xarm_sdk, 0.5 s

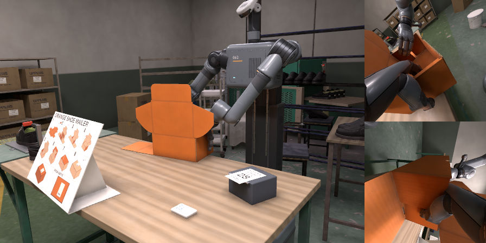R 558 -253 849, 79 15 -59, -19 98 0, 0, tips 17 38 123, 24 54 124, 6 51 125, -13 50 120. L 499 -37 826, -1 1 -100, -13 99 1, 56, tips 16 -13 123, 27 -85 125, 6 -86 125, -16 -84 121. Base. Camera 1584 756 1239, -75 -63 -21, -64 77 -4
right.set_servo_cartesian([558.0, -252.8, 849.1, -179.5, 53.9, -168.6])
right.set_gripper_position(0)
right.move_thumb(16.7, 38.2, 123.2)
right.move_index(24.1, 54.0, 123.9)
right.move_middle(5.6, 51.5, 124.7)
right.move_ring(-12.8, 49.9, 120.4)
left.set_servo_cartesian([499.3, -36.7, 826.1, 179.2, -0.6, -172.5])
left.set_gripper_position(495)
left.move_thumb(16.2, -13.4, 123.5)
left.move_index(27.1, -85.3, 124.8)
left.move_middle(5.6, -86.3, 124.7)
left.move_ring(-15.9, -83.6, 121.5)
base.move(0.0, 0.0, 0.0)

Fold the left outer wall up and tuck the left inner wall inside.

right.set_servo_cartesian([559.1, -252.7, 844.0, -180.0, 54.5, -168.7])
right.move_thumb(17.7, 50.1, 119.2)
right.move_index(24.1, 48.0, 121.5)
right.move_middle(5.6, 45.9, 122.0)
right.move_ring(-12.7, 47.5, 119.4)
left.set_servo_cartesian([499.8, -31.7, 826.8, 180.4, -0.8, -172.5])
left.set_gripper_position(385)
left.move_thumb(16.8, -19.7, 123.6)
left.move_index(26.9, -78.5, 124.8)
left.move_middle(5.6, -80.0, 124.8)
left.move_ring(-15.9, -82.6, 120.5)
